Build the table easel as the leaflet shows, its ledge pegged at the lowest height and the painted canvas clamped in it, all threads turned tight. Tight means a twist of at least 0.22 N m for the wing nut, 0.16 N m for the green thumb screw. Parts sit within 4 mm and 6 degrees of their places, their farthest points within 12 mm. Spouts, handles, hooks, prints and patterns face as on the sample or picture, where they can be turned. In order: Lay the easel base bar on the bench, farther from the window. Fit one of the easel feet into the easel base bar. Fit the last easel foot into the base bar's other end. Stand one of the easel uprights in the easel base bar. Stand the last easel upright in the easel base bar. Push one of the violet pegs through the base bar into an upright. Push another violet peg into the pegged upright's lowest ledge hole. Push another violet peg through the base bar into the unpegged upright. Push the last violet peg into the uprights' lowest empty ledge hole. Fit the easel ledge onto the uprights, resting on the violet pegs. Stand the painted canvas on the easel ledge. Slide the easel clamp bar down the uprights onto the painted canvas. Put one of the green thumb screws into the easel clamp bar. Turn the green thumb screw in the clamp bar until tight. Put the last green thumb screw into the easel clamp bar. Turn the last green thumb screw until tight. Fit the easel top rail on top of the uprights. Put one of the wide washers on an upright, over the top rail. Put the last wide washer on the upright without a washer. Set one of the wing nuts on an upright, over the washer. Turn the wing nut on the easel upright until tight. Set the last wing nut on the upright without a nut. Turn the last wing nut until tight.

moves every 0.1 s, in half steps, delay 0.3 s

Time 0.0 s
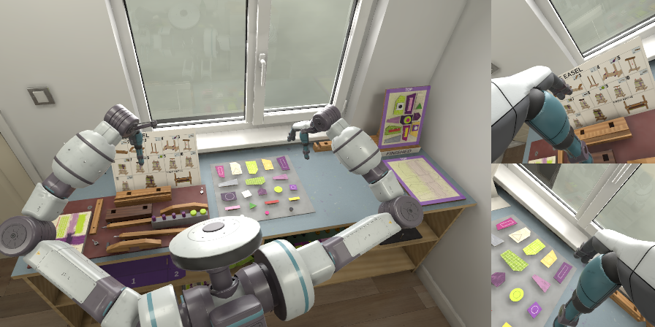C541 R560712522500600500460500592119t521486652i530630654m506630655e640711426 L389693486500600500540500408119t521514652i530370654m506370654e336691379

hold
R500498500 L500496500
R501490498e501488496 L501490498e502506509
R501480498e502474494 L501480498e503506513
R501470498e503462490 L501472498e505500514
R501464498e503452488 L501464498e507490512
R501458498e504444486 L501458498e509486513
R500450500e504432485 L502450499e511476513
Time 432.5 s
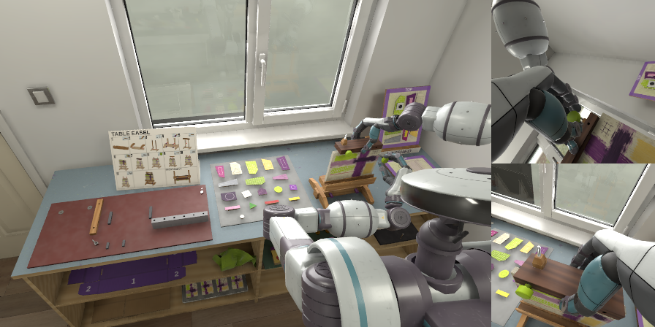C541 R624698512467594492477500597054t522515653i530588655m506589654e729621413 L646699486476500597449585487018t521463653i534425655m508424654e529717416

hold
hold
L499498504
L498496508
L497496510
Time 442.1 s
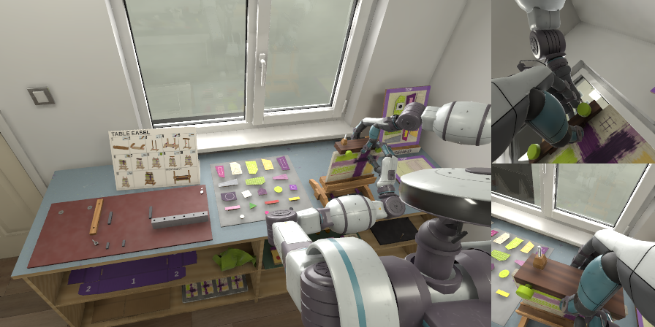C541 R624697512467594492477500597054t521515653i529588655m506589654e728621413 L636699498475509596485598487037t521471653i534414654m510414655e533721413

L562516517i500507499e563494504
L544498512i500507499m500502500e544490506
L521484506i500502500m500506499e517492507
L484474498i500499500m500506499e480494507
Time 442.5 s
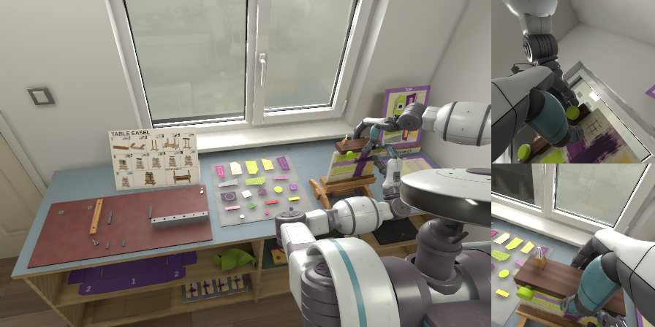C541 R624697512467594492477500597054t519515653i529588655m506590654e729621412 L645702500475508596486598488040t521471653i534412655m509409655e541722413

L453480490m500502500e448500503
L435488487e433502496
L437494487m500499500e436502493
L461512492e461506492
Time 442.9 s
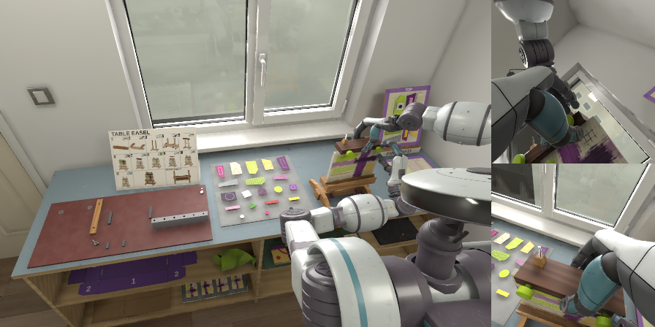C541 R624698512466594492477500597054t521515653i529588655m506589654e729621412 L647699501475509596485598487036t521471653i534415654m509414654e545720414

L492528498
L523524506
L546514512
L562514515i501504500e563496504
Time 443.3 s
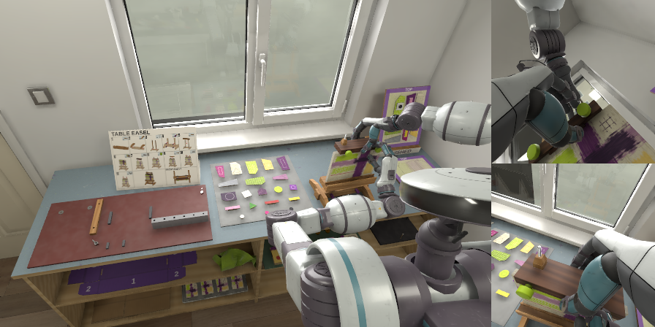C541 R624698512467594492477500597054t521515653i529588655m506589654e728621413 L636699498475509596485598487037t521471653i533414654m509414654e533721413

L562518515i501507500e563494504
L544498512i500507500
Rt507534494 L521484508i500501500m501507499
L484474498m500507499
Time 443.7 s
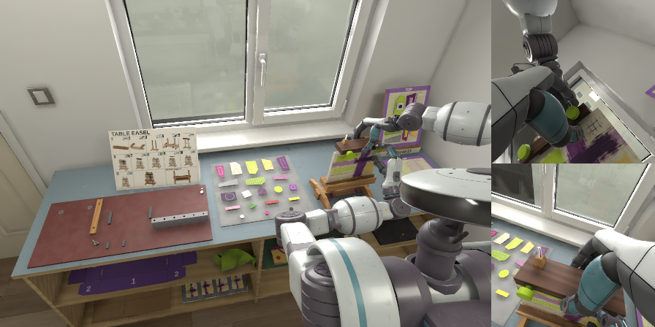C541 R624697512467594492477500597054t520515653i529588655m506589654e729621412 L646702501475508596486598488040t521471653i534413655m508408655e544721413

L453478490m500502500
L436488485e432502498
L438496485m500498500e436500498
L463512492
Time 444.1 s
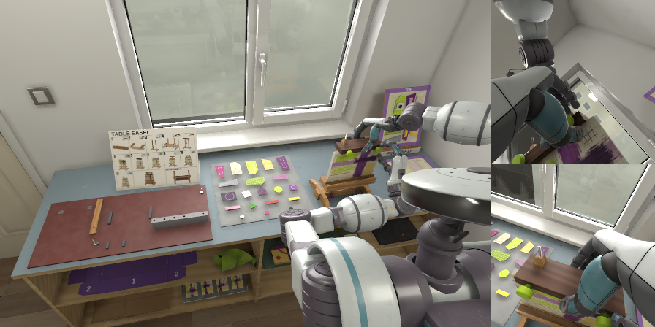C541 R624698512466594492477500597054t521515653i529588655m506589654e729621412 L647699501475509596485598487036t521471653i534415655m509415654e545720414

L492526500m500499500
L521524506
L547516510
L562516515e562496506
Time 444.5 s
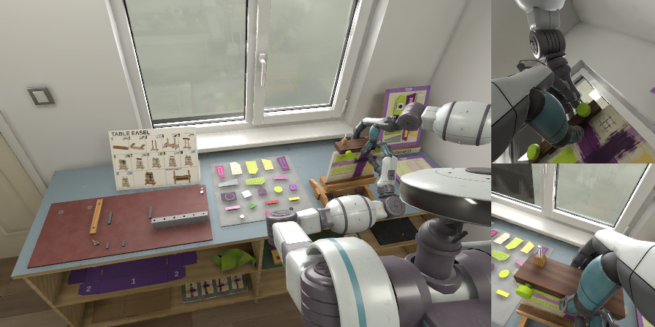C541 R624698512467594492477500597054t522515653i529588655m506589654e728621413 L637700499475509596485598487037t521471653i534413655m509413654e533722413

L562518517i500507499
L546498514i499506499
L523482508i500501500m501507499
L484474498m500507499
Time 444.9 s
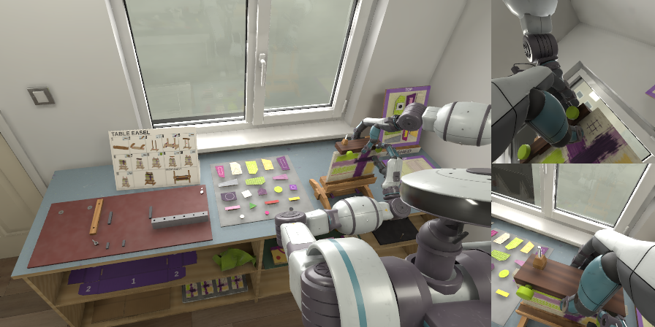C541 R624697512467594492477500597054t520515653i529588655m506589654e729621412 L645702500475508596486598488040t521471653i534412655m509409655e541722413

L457480491i500499500m500502500e451496504
L461490492m500499500
L485494496
Lm500499500
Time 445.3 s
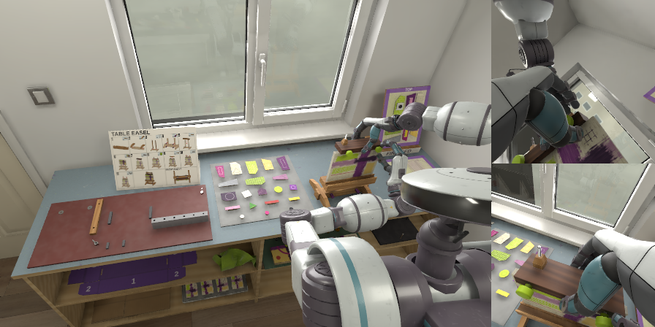C541 R624698512466594492477500597054t522515653i529588655m506589654e729621412 L647699501475509596485598487036t521471653i534415655m509415654e545721414

hold
hold
Rt503535494
hold
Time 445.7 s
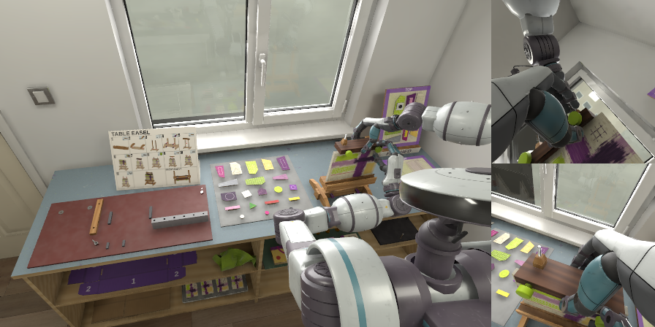C541 R624698512467594492477500597054t522515653i529588655m506589654e729621412 L643698500475509596485598487037t521471653i534414655m509414655e540720414

L486500496
L461498492
L453506490
L472520495
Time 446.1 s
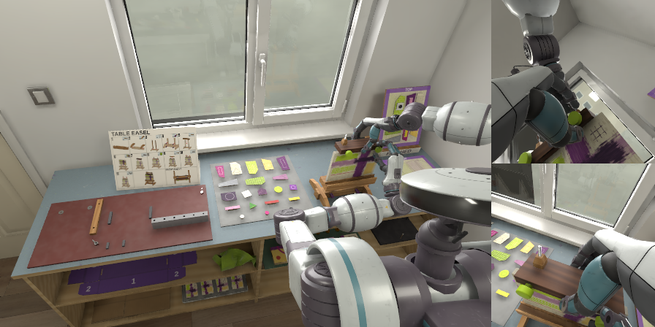C541 R624698512467594492477500597054t522515653i529589655m506589654e729621412 L643698500475509596485598487037t521471653i534414655m509414655e540720414

L505526503e509504498
L537518510e538496504
L557514513e557496505
L564518515i501506499e565498503
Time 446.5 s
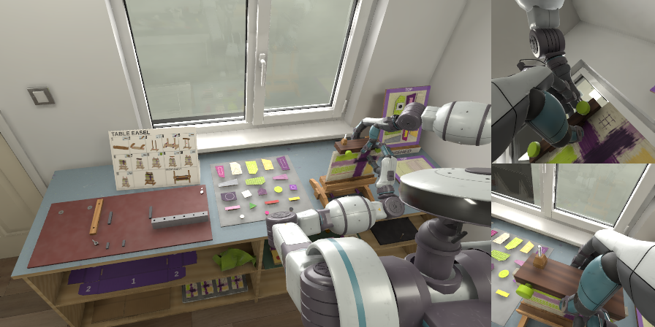C541 R624698512467594492477500597054t521515653i529589655m506589654e729621413 L636700498475509596485598487037t521471653i534413655m510414655e533722412

L552510514i500507499
L536490512
L503478505i499500500m500507498
L467474493i500499500m500504499
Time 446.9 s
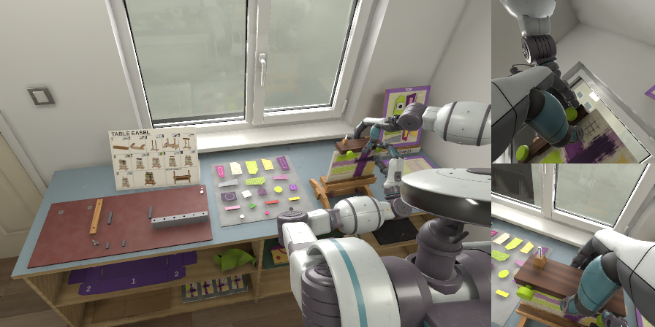C541 R624697512467594492477500597054t520515653i529588654m506589654e729621412 L647702501475508596486598488040t521471653i534414655m509407656e542721413

L442482486m500501500e436500499
L434490484m500499500e430500498
L447504488e447502496
L476522496
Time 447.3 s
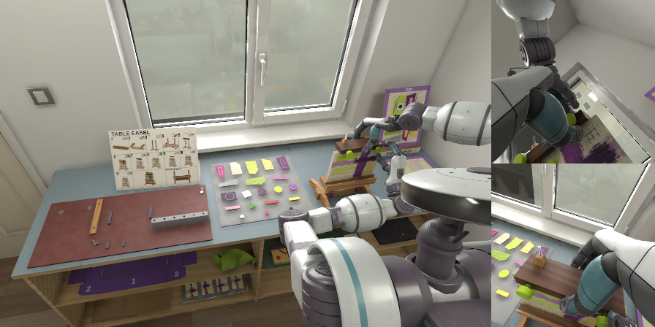C541 R624698512466594492477500597054t521515653i529588654m506589654e729621412 L643698500475509596485598487036t521471653i534414654m509415654e540721414

L507526504
L537518510
L555514513
L564518515e565496503
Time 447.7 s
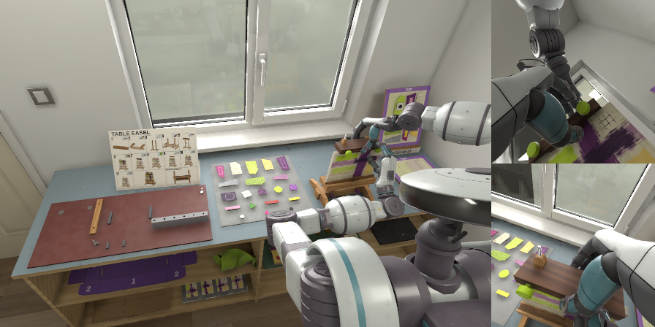C541 R624698512467594492477500597054t521515653i529588654m506589654e728621413 L637700499475509596485598487038t521471653i534412655m509413654e534722413

L554510514i500507499
L537490510m501505500
L503478505i500501500m500507499
L467474493i500499500
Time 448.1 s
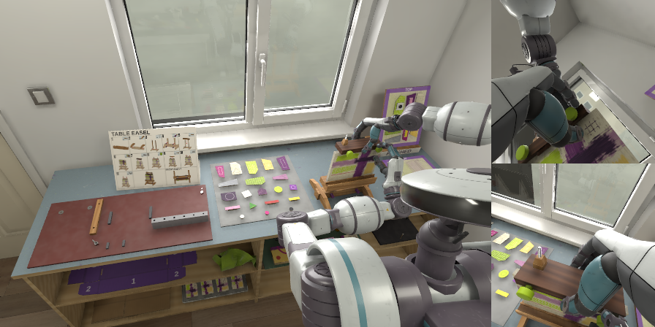C541 R624697512466594492477500597054t520515653i529588654m506589654e729621412 L648702501475508596485598488040t521471653i534414654m509408655e545721413

L442482486m500501500e437500502
L434490484m500499500e430500500
L449502490
L476522496
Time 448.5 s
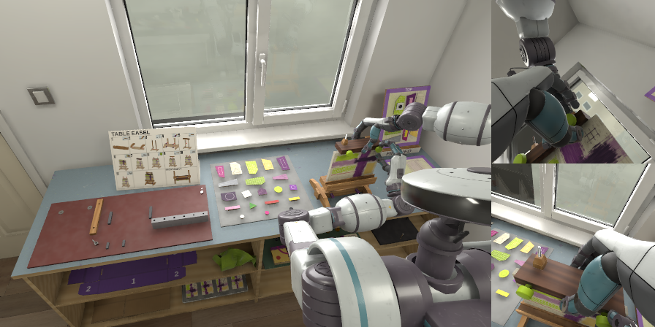C541 R624698512466594492477500597054t521515653i529588654m506589654e729621412 L643698500475509596485598487036t521471653i534414654m509415654e540721414

L508528502
L535520509m499501500
L555514513e557496505
L564518517i500506500e565494505
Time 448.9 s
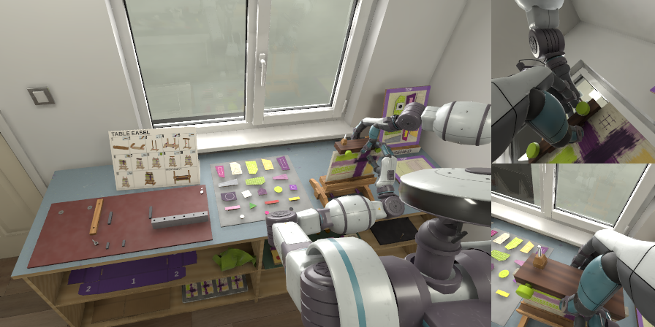C541 R624698512467594492477500597054t521515653i529588654m506589654e728621413 L636700499475509596485598487038t521471653i534412654m509413655e533721413

L554508514i500508499e555494504
L539492510i500505500e534492505
L505478503i500501500m501507498
L468474496i500498500m501505499
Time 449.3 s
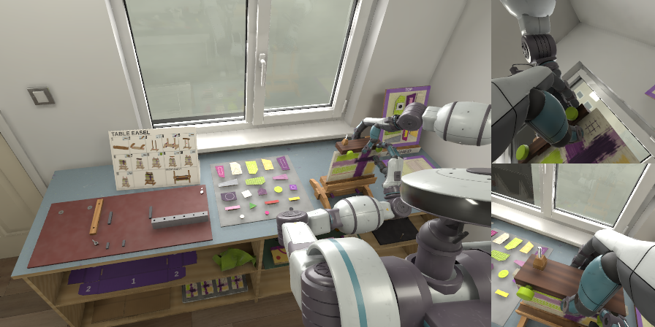C541 R625697512467594492477500597054t519515653i529588654m506589654e729621412 L646702501474508596486598488040t521471653i534413655m508408656e542721413

L442484486m500501500
L434490484m500499500e431502496
L447504488e445502496
L476520496e477506494
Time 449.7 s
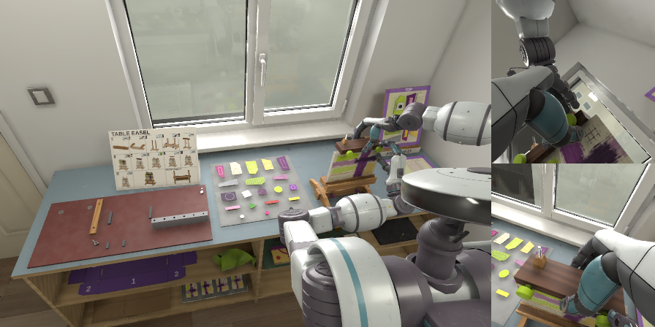C541 R624697512466594492477500597054t521515653i529588654m506589654e729621412 L643698500475509596485598487036t521471653i534414654m509415654e540721414

L508530502e512510495
L537518510e539502500
L557514513i500503500e557498503
L566518516i501506500
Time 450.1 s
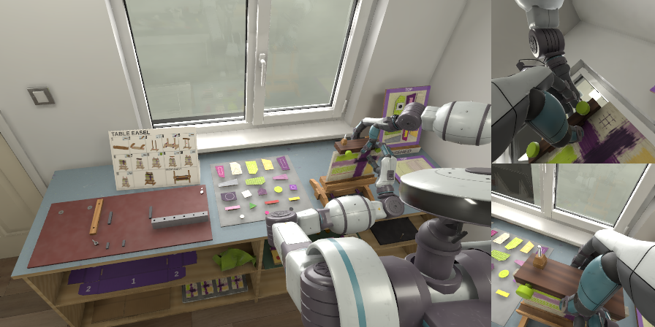C541 R624698512467594492477500597054t521514653i529588654m506589654e728621413 L637700499475509596485598487038t521471653i534411655m509413654e534722413

L554510514i500508499
L537490510i500505499
L505478503i500500499m501508499
L467476493i500498500
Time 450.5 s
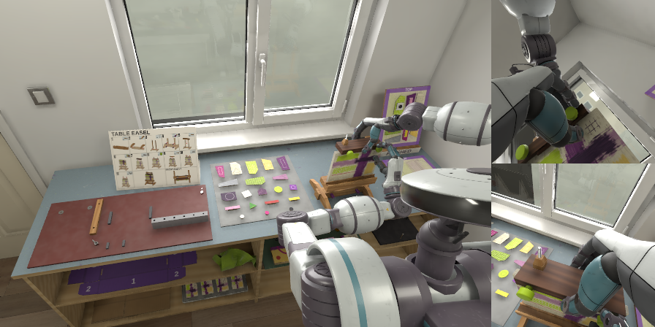C541 R625697512467594492477500597054t519515653i529588654m506589654e729621412 L646702501474508596486598488040t521471653i534413655m508407655e542721413

L455484490m500501500e451496504
L472492495
Lm500499500
Lm500499500
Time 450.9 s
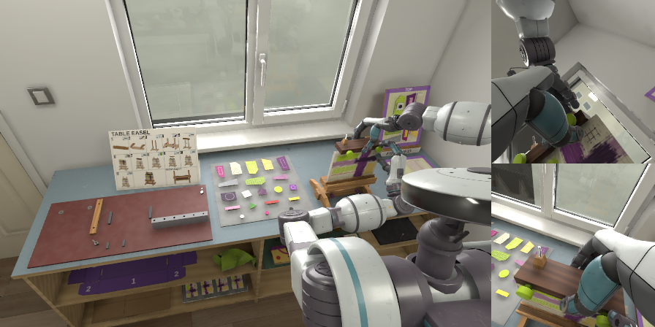C541 R624698512466594492477500597054t521514653i529588654m506589654e729621412 L645699501475509596485598487036t521471653i534415654m509415654e544721414

hold
hold
hold
L500502500503500495500i500499500
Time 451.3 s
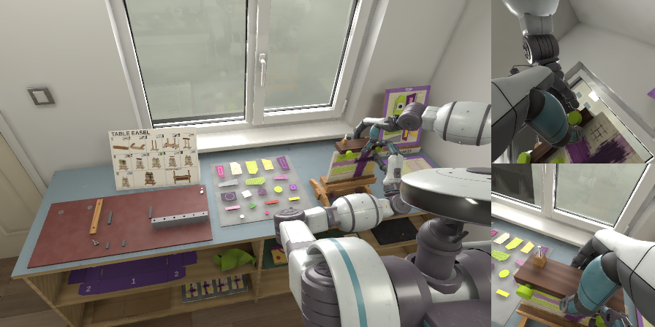C541 R624698512467594492477500597054t521514653i529588654m506589654e729621412 L643698501475509596485598487036t521471653i534414654m509414654e540720414

L500502500507500488500
L502504501510500478500
L502502501514500473500e531498502
L501504502516498471500e532484511
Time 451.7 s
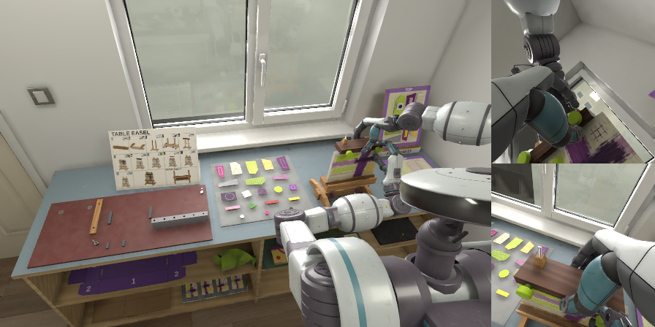C541 R624698512467594492477500597054t521514653i529588654m506589654e729621412 L643698501475508597488599489037t521471653i534414654m509414654e540720414

L501502504516498471500
L501502502511498476500
L500502500507500483500
hold
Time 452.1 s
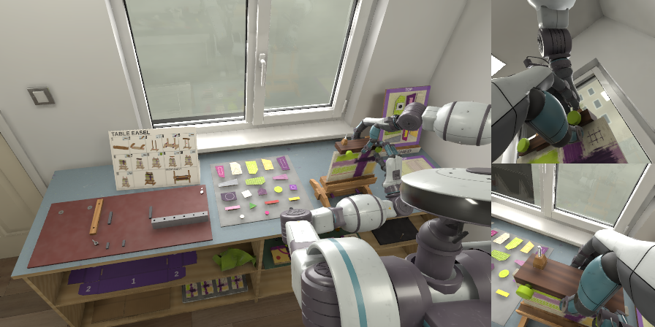C541 R624698512467594492477500597054t521514653i529588654m506589654e729621412 L643698501476502597509600500037t521471653i534413654m509414654e548720414

hold
Ri501479495m500489497 L500500500500498500500
Lt500496500i500502500m500503500
Lt500495500i500504500m500505500
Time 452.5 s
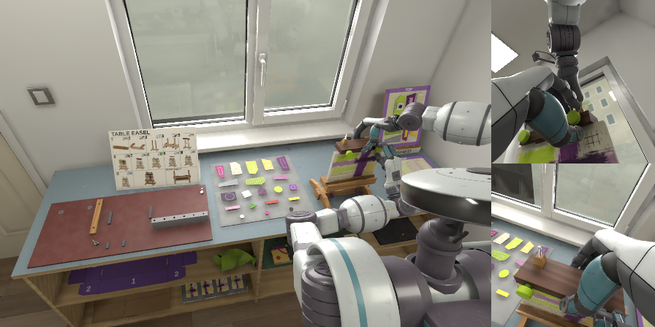C541 R624698512467594492477500597054t521514653i529588654m506589654e729621412 L643698501476501597517599503037t521471653i534413654m509414654e550721413

Lt500495500m500505500
Lt500495500i500504500m500505500
Lt500496500i500504500m500505500
Lt500496500i500504500m500505500
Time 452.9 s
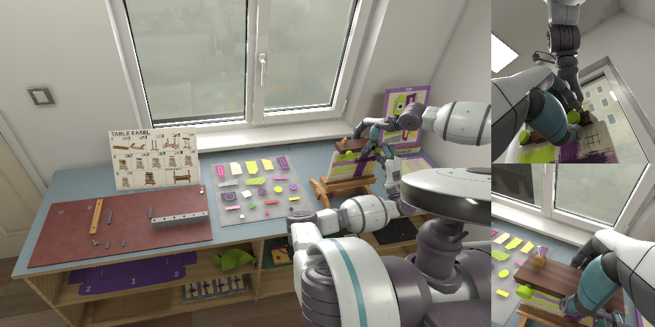C541 R624698512467594492477500597054t521515653i530588655m506589654e729621412 L643698501475501597517599503029t521466653i534416654m509418654e551721413

Lt500501500i500504500m500505500
Li500504500m500501500
Li500504500m500500499
Li500504500
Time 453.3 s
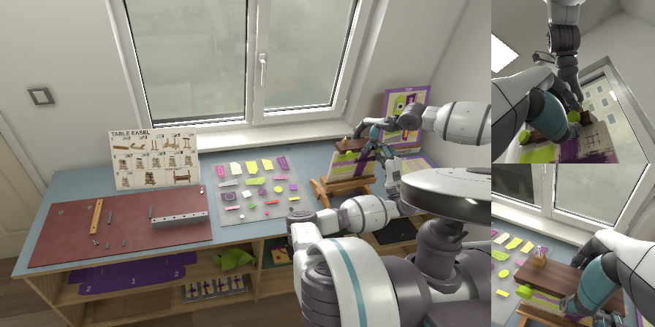C541 R624698512467594492477500597054t521515653i530588655m506589654e729621412 L643698501475501597517599503022t521464654i534421654m509422655e551721413

Lt501493499i500502500m500504499
Lt502481495i499507498m499510497
Lt503474492i498511496m499513495
hold
Lt502476492i498512496m499513495
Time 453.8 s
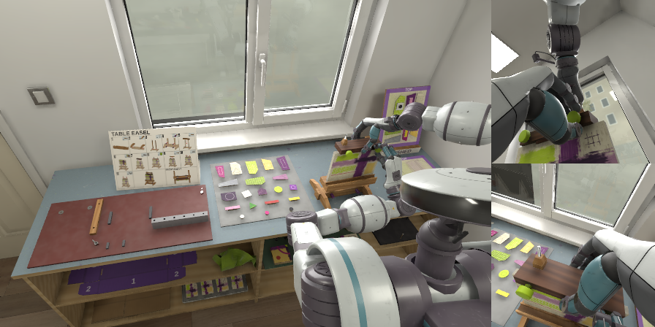C541 R624698512467594492477500597054t521515653i530588655m506589654e729621412 L643698501475501597517599503020t521464653i534424655m509423654e551721413

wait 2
L500500500496500514500e480488511
L500500500492500531500
L498500501490502545500
L498500499486502552500t501474492i498512496
L498500499485502556500t500471490i497514495m500513494e434464522
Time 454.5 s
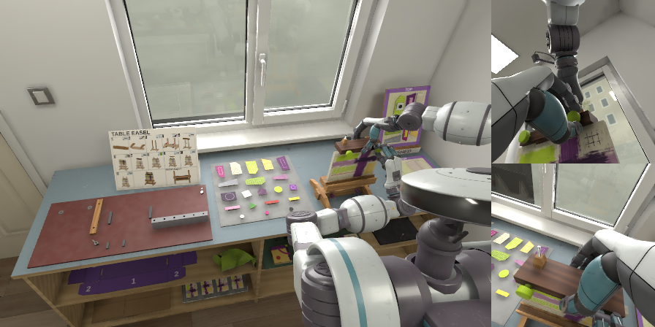C541 R624698512467594492477500597054t522515653i530588655m506589654e729621412 L643698501475501597510599502017t522462653i534425654m509425654e547719415

L500502500485502558500t499468488i497516494m500514494
L500500500486502558500t497467487i497518493m500515493
L500502500485502556500t495467487m499514493e446454523
L502500501485502556500
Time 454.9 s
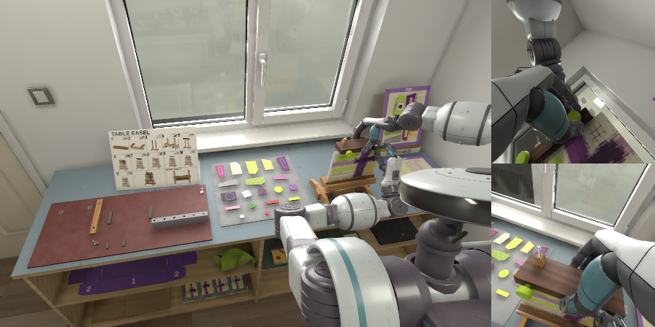C541 R624697512467594492477500597054t521515653i530588655m506589654e729621412 L643698501475501597474596493016t527462653i534424655m508427654e535713419

L502500501485502556500
L500500500489502543500t492468487e468458518
R500500500 L500500500501500496500
Lt488469487m501511494
